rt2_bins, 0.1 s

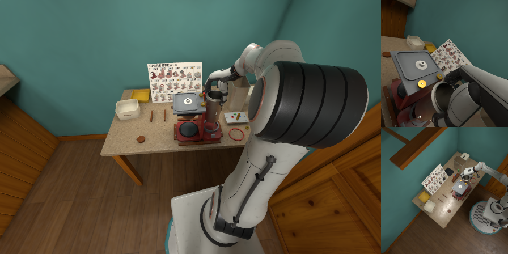R 588 -145 288, -1 1 -100, 94 35 0, 83, tips 21 14 176, 34 119 178, 9 119 178, -14 60 80, -31 60 73. Base. Camera 16 137 786, 62 -15 -77, -24 -97 0

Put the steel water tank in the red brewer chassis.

0 127 128 124 127 125 128 127 128 128 128 128 128 128 128 128 128 128 128 128 128 128 128 128 128 128
